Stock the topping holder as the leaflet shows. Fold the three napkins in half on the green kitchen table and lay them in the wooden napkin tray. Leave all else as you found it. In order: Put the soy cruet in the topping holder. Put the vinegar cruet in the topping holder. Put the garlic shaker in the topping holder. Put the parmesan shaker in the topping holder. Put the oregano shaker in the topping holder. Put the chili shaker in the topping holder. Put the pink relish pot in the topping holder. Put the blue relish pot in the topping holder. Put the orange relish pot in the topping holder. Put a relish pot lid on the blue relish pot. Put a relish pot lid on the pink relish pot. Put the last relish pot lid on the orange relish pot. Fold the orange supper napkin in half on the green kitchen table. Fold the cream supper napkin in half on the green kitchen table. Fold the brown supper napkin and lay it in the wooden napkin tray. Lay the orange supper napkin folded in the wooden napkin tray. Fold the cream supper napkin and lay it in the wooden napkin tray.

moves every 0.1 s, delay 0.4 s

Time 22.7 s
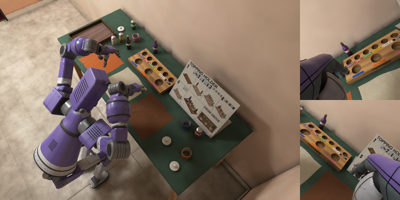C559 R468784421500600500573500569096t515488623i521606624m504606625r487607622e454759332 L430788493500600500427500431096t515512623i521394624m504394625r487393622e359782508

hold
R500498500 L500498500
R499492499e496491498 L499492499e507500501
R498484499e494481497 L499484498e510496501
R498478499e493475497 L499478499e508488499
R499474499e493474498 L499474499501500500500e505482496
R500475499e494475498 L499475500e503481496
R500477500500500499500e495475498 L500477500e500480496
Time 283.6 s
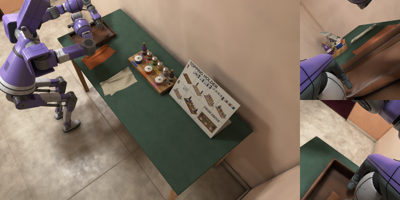C559 R345836609507599491441512580012t515528625i515565625m506544574r490540566e387794529 L385837633519595476443530577016t515475625i515432626m506456574r490460566e300800634

R501488494503500503500 L498487500506500504500
R501487493502500502500 L499485499506500504500e499485504
R501488493502500501500 L499485496505500505500
R501488492502500501500 L500484494505500505500
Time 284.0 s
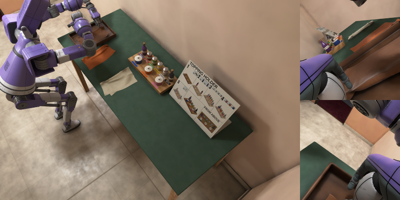C559 R345831609504600495441506580012t515528625i515565625m506544574r490540566e389793526 L383835635514597482442523578016t515475625i515432626m506456574r490460566e299797635

R502488491501500502500 L502483490505500504500
R502488489501500502500 L503483486505500503500
R503488488 L504481483505500504500
R503489488 L505482483505500504500
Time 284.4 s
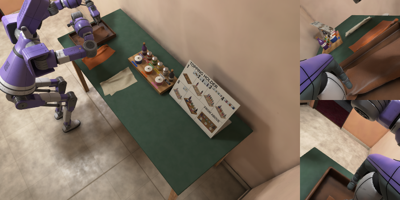C559 R345825606502600499441502580012t515528625i515565625m506544574r490540566e391792522 L382829635508599490441513580016t515475625i515432626m506456574r490460566e299791636

R502494492 L504489489
R501498497500500500500 L501497496
hold
hold
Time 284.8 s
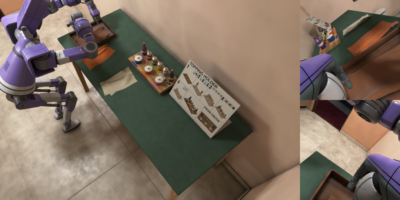C559 R346820601500600501441499581012t515528625i515565625m506544574r490540566e393791518 L383821629502600497440503580016t515475625i515432626m506456574r490460566e301787635

R505501484t500497500i500503500e506498484 L506500485t500501500i500498500
R509501468t500493500i500508500 L511500470t500507500i500493500
R512501460i500507500 L514501462i500493500
R512502461 L513502464t500506500
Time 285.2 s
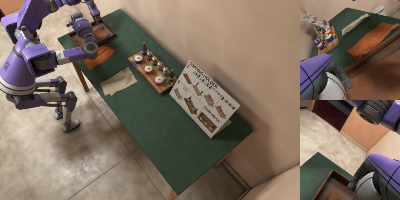C559 R346819600500600501441499581012t515528625i515565625m506544574r490540566e393791517 L384820627501600499440501580016t515475625i515432626m506456574r490460566e302786635

R511503464 L512503467i500498500e510499494
R511504465 L511503468
R511504466 L511502469500501500500
R510504468 L510503471
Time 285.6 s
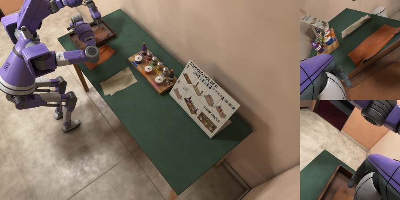C559 R349819589500600501441499581020t515522625i515572625m506544574r490540566e397791507 L387820617501600499441501580024t515480625i515426626m506456574r490460566e304787634

R510505470 L509504473
R510506471e497499464 L508505473
R509507472e496498465 L508507474
R509508473 L508508476
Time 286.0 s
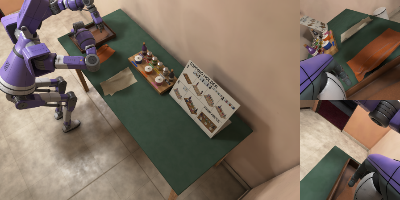C559 R354821574500600501441499581022t515521625i515573625m506544574r490540566e398793490 L392821603501600499441501581027t515482625i515424626m506456574r490460566e309787631

R509509474 L507510477
R509509475 L506509478
R508510476 L505511480
R507511479 L505511482e506502494
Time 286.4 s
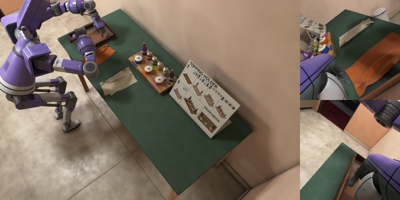C559 R358823562500600501441499581022t515521625i515573625m506544574r490540566e397793475 L396823592501600499441501581027t515483625i515424626m506456574r490460566e313788627

R505507487 L503507488
hold
R500500500
L500500501
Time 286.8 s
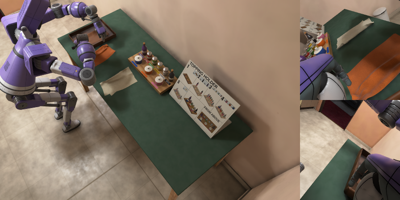C559 R362827551500600501441499581022t515521625i515573625m506544574r490540566e393793462 L398827583501600499441501581027t515483625i515424626m506456574r490460566e317791624

R500501500 L500501500t500496500i500503500
R500505500499500500500 L501505499499500500500
R500509500498500499500 L501510497498499499500t500492499i500508499m500500498r500500498
R500512500498500498500 L501512497497499498500t500499500i500502500m499500500r500500501
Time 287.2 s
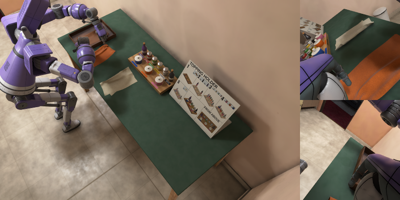C559 R363829548500600501441499581022t515521625i515573625m506544574r490540566e392793458 L399829580501600499441501581027t515483625i515424626m506456574r490460566e318791623

R500512500498500498500 L500512497497500498500t500495499i500505499m500500499r500499500
R500511500 L500512498t500501500i500499500m500500501r500500501
R500510500 L500511499499500499500
R500511500 L500511500
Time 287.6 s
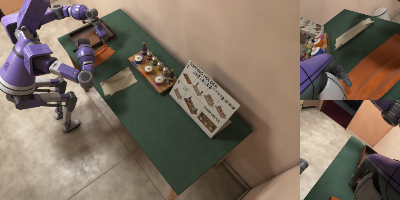C559 R363831548500600499441501581022t515521625i515573625m506544574r490540566e392793458 L400831579501600498441503580021t515478624i515428625m506456574r490460565e317792623

R500511500 L500511500
R500511500 L500511500
R500509500 L500509500
R500507500499499500500 L500507500
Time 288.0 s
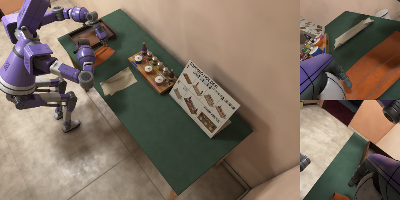C559 R363836548502600498441503581022t515521625i515573625m506544574r490540566e392795459 L400836578504600495441506580019t515477624i515429625m506457574r490460566e316797623

R500505500 L500505500
R500503500 L500504500
R500502500 L500503500
R500502500 L500502500
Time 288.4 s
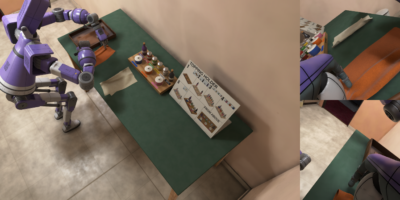C559 R363840548502600498441503581022t515521625i515573625m506544574r490540566e391797459 L400840578504600494441507580020t515477624i515429625m506457574r490460566e316799623

hold
R500501500 L500502500
hold
hold
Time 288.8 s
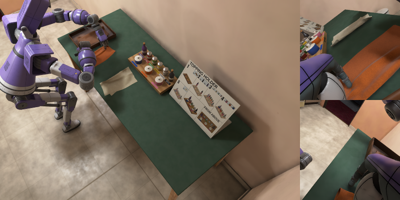C559 R363842548502600497440504580022t515521625i515573625m506544574r490540566e391798459 L400842578504600495441507580020t515477624i515429625m506457574r490460566e316800622

Rt500507500i500496501 L501501499t500496500i500504500
Ri500496500
R501501499t500506500i500495500 L502502498i500504500
Rt500505500i500493500 L502502497t500495500i500504500
Rt500505500i500494500 L502502497i500504500
Ri500493500 L502502497t500494500i500504500
